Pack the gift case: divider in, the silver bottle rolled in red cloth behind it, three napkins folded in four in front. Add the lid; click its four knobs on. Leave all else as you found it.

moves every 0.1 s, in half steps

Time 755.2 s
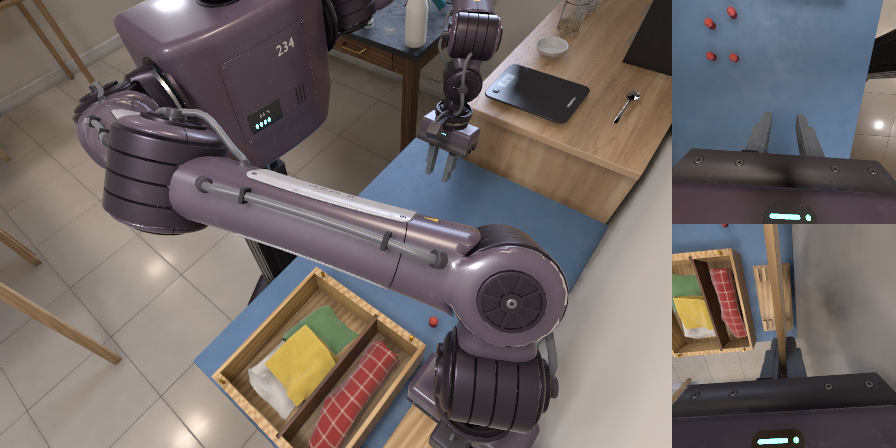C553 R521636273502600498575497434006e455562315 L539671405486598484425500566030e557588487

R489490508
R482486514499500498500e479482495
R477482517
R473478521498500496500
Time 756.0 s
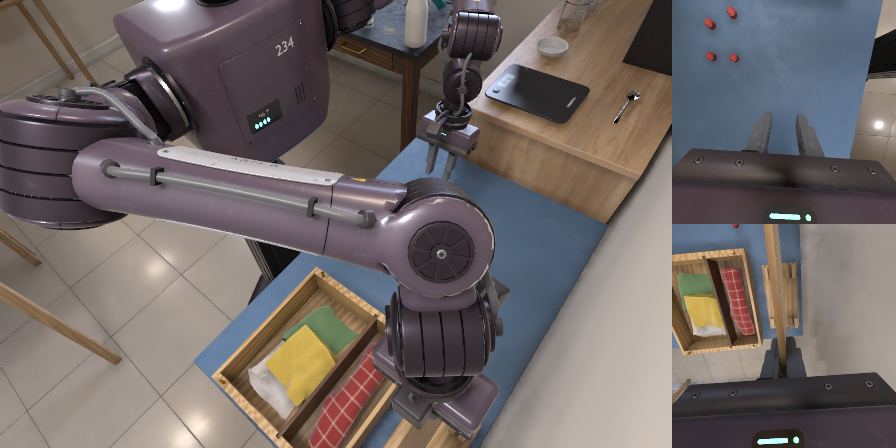C553 R512630280505600496575493434005e439552311 L538671405486598484425500566030e558588487

R470492525
R470492525499500498500
R470494525498500496500
R470494525
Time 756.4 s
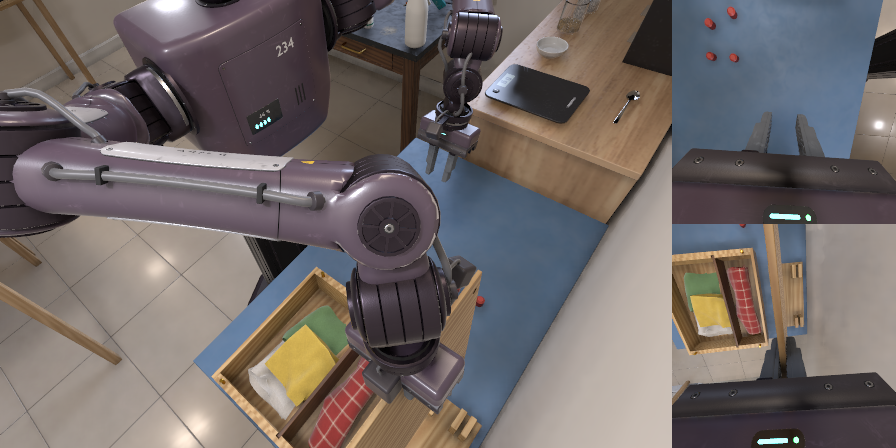C553 R506629285507600494575491434005e429550309 L539671405486598484425500566030e558588487

R470492525499500498500
R472494524499500498500
R474494520498500496500
R479494516
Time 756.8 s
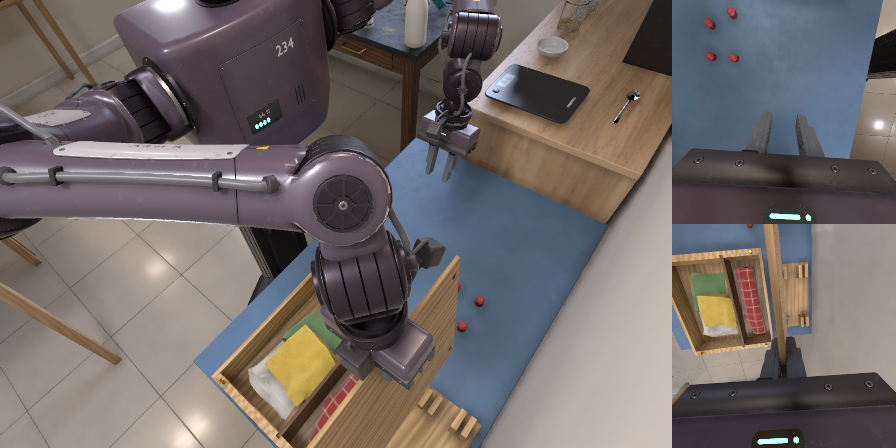C553 R501629290509599493575488434005e421550307 L538671405486598484425500566030e558588487

R485494510
hold
hold
R498498501
